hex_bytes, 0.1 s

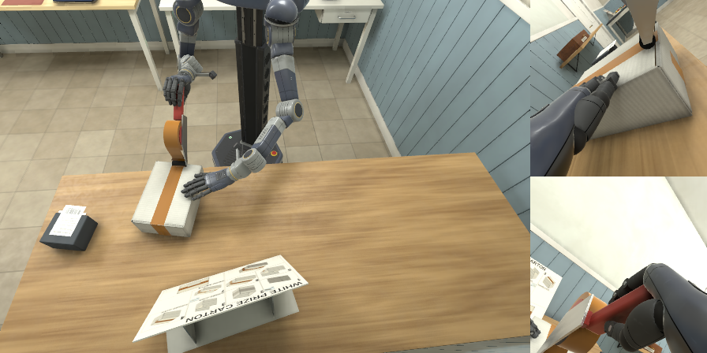R -300 664 743, -11 46 -88, -4 -89 -46, 16, tips 15 27 124, 22 57 126, 5 60 126, -13 53 122, -27 55 110. L -188 888 500, -31 94 -10, 91 33 26, 30, tips 55 -104 74, 27 -144 97, 4 -154 101, -18 -145 97, -40 -124 84. Base. Camera 1745, 3 84 54, 100 -3 0

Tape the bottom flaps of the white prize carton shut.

800800800800800800FC68008008008008008007F280B80D800800800800800800800800800800800800D8D800800800800800800800800800800800800800800800800800800
